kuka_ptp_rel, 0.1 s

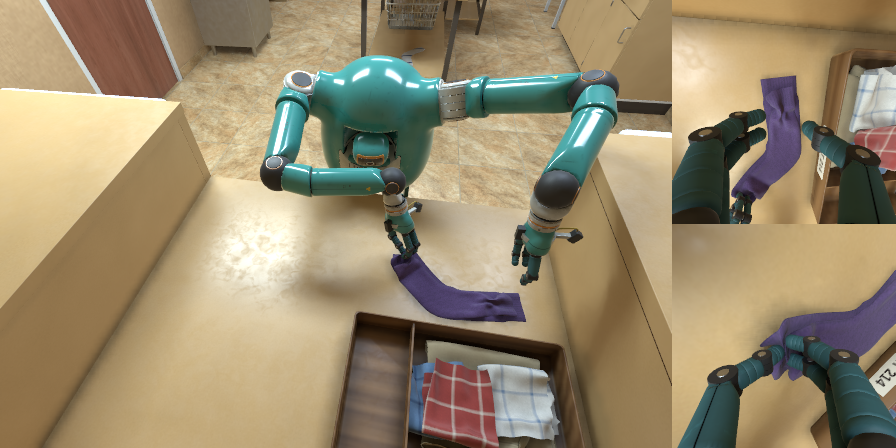R joints 96 20 -73 99 67 -78 49, 402 148 42, 20 25 -95, 59 74 33, 0, tips 0 -8 143, 12 9 145, -12 9 145. L joints 129 90 -117 98 -75 74 27, 491 419 162, 13 7 -99, 99 -1 13, 39, tips 0 29 146, 12 -28 147, -12 -28 147. Torso joints 458. Base. Camera 1010 120 878, -62 -17 -77, -22 98 -5

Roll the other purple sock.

R: PTP_REL {A1 -0.76, A2 2.55, A3 -0.56, A4 2.89, A5 0.17, A6 1.40, A7 -0.48}
L: PTP_REL {A1 -0.38, A2 -0.24, A3 -0.13, A4 -0.13, A5 0.06, A6 -0.28, A7 -0.04}
L: GRIP(39.6)
SET_torso({t1 1.1})
